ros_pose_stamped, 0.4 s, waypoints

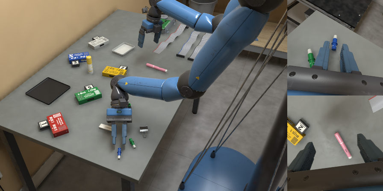R 601 -209 134, 15 6 -99, -37 -92 -11, 94. L 423 350 37, -40 69 -60, 87 49 0, 27. Base. Camera -8 948 873, 37 -67 -64, -87 -49 1
right_pose: {position: {x: 0.6007, y: -0.2086, z: 0.1339}, orientation: {x: -0.978, y: 0.191, z: -0.067, w: 0.043}}
right_gripper: {position: 0.0940}
left_pose: {position: {x: 0.4229, y: 0.3505, z: 0.0372}, orientation: {x: -0.451, y: -0.772, z: -0.224, w: 0.388}}
left_gripper: {position: 0.0266}
base: {forward: 0.0000, left: 0.0000, turn_left: 0.000}

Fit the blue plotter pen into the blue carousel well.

right_pose: {position: {x: 0.6007, y: -0.2085, z: 0.1340}, orientation: {x: -0.978, y: 0.191, z: -0.067, w: 0.043}}
left_pose: {position: {x: 0.4150, y: 0.3626, z: 0.0196}, orientation: {x: -0.450, y: -0.773, z: -0.224, w: 0.387}}
base: {forward: -0.0001, left: 0.0002, turn_left: 0.000}
